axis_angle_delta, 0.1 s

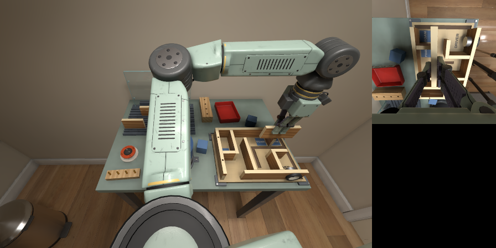R 476 -414 147, 0 1 -100, -97 22 0, 11. Base. Head -14 49. Camera 232 -19 542, 64 -16 -75, -24 -97 0

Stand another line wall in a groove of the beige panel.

position: -0.3 -0.7 -3.5; rotation: -1.00 0.01 0.08 0.4; gripper: 0.0
base: 0.0 0.0 0.0
head: 0.1 0.0
